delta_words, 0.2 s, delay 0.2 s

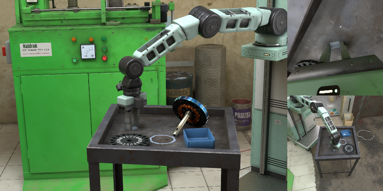R -55 598 1686, 0 100 0, 68 0 74, 28. Camera 610, -1 27 96, 100 2 0

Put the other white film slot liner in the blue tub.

R right 10 up 44 near 8 ccw 3 close 3
